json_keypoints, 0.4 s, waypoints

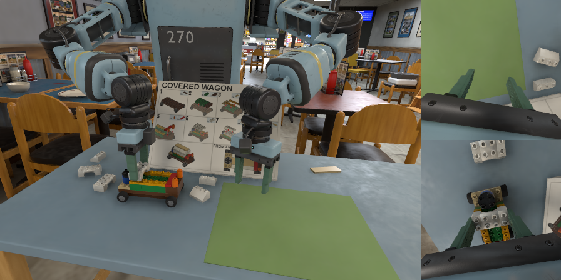R 475 -94 79, 0 0 -100, -100 4 0, 62. L 490 201 67, 1 0 -100, -55 -83 0, 65. Base. Camera 1044 137 401, -92 -7 -37, -9 100 2
{"right": {"points": [475.3, -94.1, 199.0, 516.5, -95.8, 79.0, 434.1, -92.5, 79.0]}, "left": {"points": [489.5, 201.0, 187.2, 466.8, 165.3, 67.0, 514.1, 236.4, 67.3]}, "base": [0.0, 0.0, 0.000]}

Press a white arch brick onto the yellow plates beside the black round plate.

{"right": {"points": [477.3, -94.3, 197.0, 513.0, -95.8, 77.0, 441.6, -93.0, 77.0]}}
